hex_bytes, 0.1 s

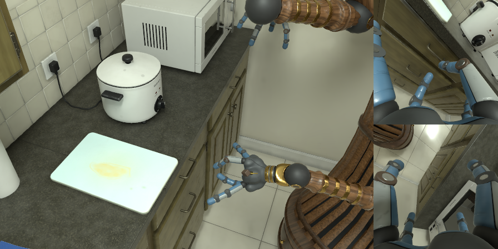R 317 777 1448, -21 98 -5, -82 -15 55, 195, tips 0 -110 179, 109 0 179, 0 109 179, -109 0 179. L 111 1041 907, -87 33 36, -30 -94 13, 28, tips 0 24 179, 146 0 157, 0 -24 179, -146 0 157. Camera 1896, -1 67 75, 100 1 0

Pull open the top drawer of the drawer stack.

8008008008008008000008008008008008008008008008008008008008037FD846800800800DBE800800800800800800800800800800800800
